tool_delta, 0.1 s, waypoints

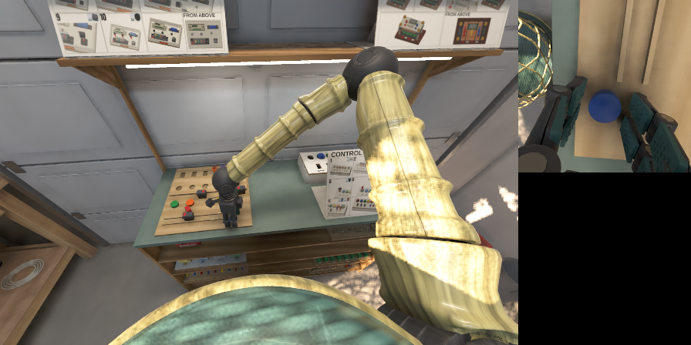R -113 647 394, 0 100 0, 8 0 100, 51. Base. Head -10 44. Camera 1519, 0 69 72, 100 0 0

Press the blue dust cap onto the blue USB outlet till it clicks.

R499500502501500499500 B500500500 E502500
